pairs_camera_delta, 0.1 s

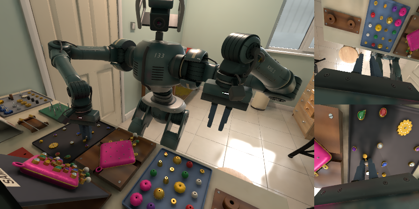R -294 132 637, -8 88 46, -99 -11 6, 11. L 169 57 439, -8 88 47, -89 -28 37, 20. Base. Camera 451, 7 -88 -46

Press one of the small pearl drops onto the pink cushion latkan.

R: position x=+4 y=-14 z=-9 rotation rx=-0.1 ry=+0.2 rz=+0.1 grip=-11 | base forward=+0 left=+0 turn_left=+0.0
